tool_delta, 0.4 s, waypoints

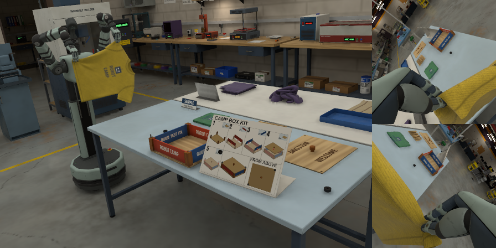R -850 330 2506, 0 100 -1, 63 -1 -78, 0, tips 12 31 106, 19 42 105, 3 41 105, -11 38 102. L -578 245 2729, 0 100 0, -63 0 77, 0, tips 12 -32 106, 17 -43 106, 4 -43 106, -10 -38 103. Base. Camera 1613, -3 34 94, 99 10 0

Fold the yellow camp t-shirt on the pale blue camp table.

R500501501500500500500t503527488i498486494m502493497r500501500 L500499500500500500500t503474488i499516493m500508496r500499500 B500500500
